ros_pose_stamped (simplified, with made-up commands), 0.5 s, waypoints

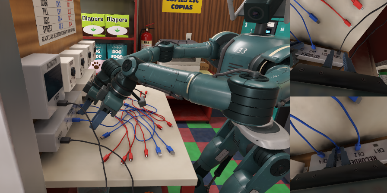R 693 26 86, 57 0 -82, 1 100 0, 14. L 614 206 135, 57 -2 -82, 1 100 -1, 29. Base. Camera 509 766 456, -8 -92 -38, -100 7 4
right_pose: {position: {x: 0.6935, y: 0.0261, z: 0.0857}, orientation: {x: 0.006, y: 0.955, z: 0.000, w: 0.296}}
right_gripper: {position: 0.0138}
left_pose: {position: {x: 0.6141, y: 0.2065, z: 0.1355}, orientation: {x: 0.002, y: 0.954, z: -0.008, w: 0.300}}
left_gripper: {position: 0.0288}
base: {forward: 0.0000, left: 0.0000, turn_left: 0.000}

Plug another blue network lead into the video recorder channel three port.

right_pose: {position: {x: 0.7068, y: 0.0261, z: 0.0858}, orientation: {x: 0.006, y: 0.954, z: 0.001, w: 0.301}}
right_gripper: {position: 0.0000}
left_pose: {position: {x: 0.6145, y: 0.2065, z: 0.1350}, orientation: {x: 0.002, y: 0.954, z: -0.008, w: 0.300}}
base: {forward: 0.0001, left: 0.0000, turn_left: 0.000}
